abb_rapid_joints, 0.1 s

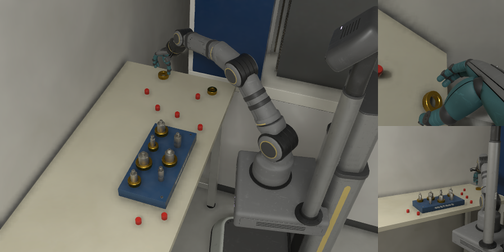R joints 37 38 -11 67 17 40 -16, 508 -397 73, 0 0 -100, 80 -60 0, 58, tips 13 4 105, 20 74 105, 6 74 105. Torso joints 415. Base. Camera 254 1010 1118, 7 -72 -69, -99 -12 2
MoveAbsJ [37.1,37.7,-11.3,66.7,17.1,40.2,-16.3], vmax, fine, tool0;
g_MoveTo 58.1;
Set_thumb [13.0,3.7,104.6];
Set_index [19.9,74.4,105.2];
Set_middle [5.6,74.4,105.3];
Set_torso [415.3];
Set_base [0.0,0.0,0.0];

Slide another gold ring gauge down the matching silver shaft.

MoveAbsJ [40.4,46.3,-11.0,55.7,18.2,42.4,-16.3], vmax, fine, tool0;
g_MoveTo 58.6;
Set_thumb [13.0,3.8,104.6];
Set_index [19.9,74.6,105.2];
Set_middle [5.6,75.0,105.3];
